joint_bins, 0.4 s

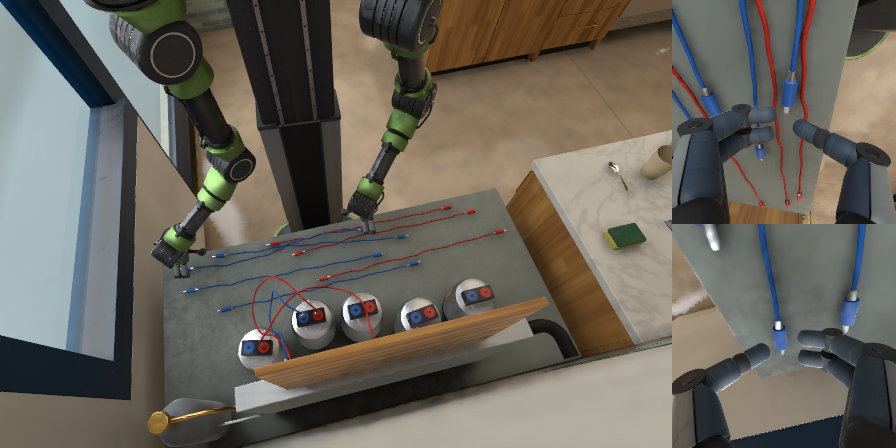R joints 57 -11 73 -33 -79 -39, 174 -473 31, 11 -19 -98, 99 -4 12, 27, tips 0 -23 130, 12 21 130, -12 21 131. L joints -42 -32 88 12 -89 37, 118 197 37, 14 17 -98, -99 8 -13, 17, tips 0 18 129, 12 -16 130, -12 -17 130. Torso joints 821. Base. Camera 717 23 1250, -46 4 -89, 14 99 -3

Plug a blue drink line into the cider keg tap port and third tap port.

125 138 102 124 136 140 55 128 128 128 128 128 128 128 128 128 170 138 100 106 134 92 19 128 127 127 128 129 128 128 129 128 128 128 128 128
